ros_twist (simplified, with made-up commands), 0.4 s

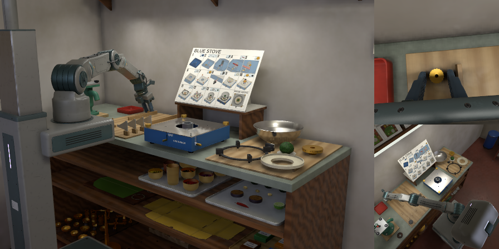R 786 319 25, 40 1 -92, 1 -100 0, 38. Base. Camera -855 -1404 508, 73 64 -23, 66 -75 0

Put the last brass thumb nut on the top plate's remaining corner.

twist: {linear: {x: 0.000, y: 0.000, z: 0.000}, angular: {x: 0.00, y: 0.00, z: 0.00}}
gripper: {position: 0.000}
cmd_vel: {linear: {x: 0.000, y: 0.000}, angular: {z: 0.000}}
